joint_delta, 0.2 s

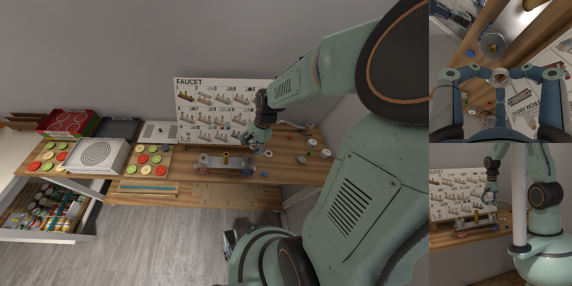R joints 1 12 123 -1 39 -6, 378 -11 139, -1 -1 -100, 100 9 -1, 34, tips 0 -25 132, 22 13 132, -22 13 132. Torso joints 289. Base. Camera 42 202 689, 56 -7 -82, -12 -99 0

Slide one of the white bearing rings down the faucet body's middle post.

R425493502495505634485t500503499i497498499m503498499 B500500500
